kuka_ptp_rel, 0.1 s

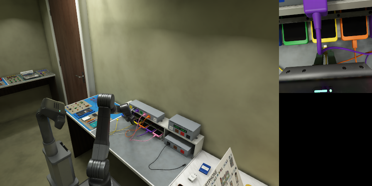R joints -36 40 83 -21 40 50, 612 258 45, 40 0 -92, 0 -100 0, 11. Torso joints 324. Base. Camera -330 -733 1013, 65 63 -43, 70 -72 1

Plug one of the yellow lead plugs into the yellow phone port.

PTP_REL {A1 0.40, A2 0.13, A3 -0.40, A4 0.84, A5 -0.11, A6 -0.72}
GRIP(0.0)
